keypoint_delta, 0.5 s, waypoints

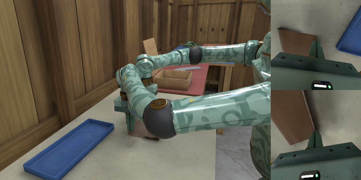R 34 394 841, 0 100 -1, -92 1 39, 2. L -26 400 684, 1 100 0, -93 1 36, 2. Base. Camera 423, -1 34 94, 100 2 0

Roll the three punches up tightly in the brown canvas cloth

R500502500496500502504500499 L500502500503501499495501502 B500500500
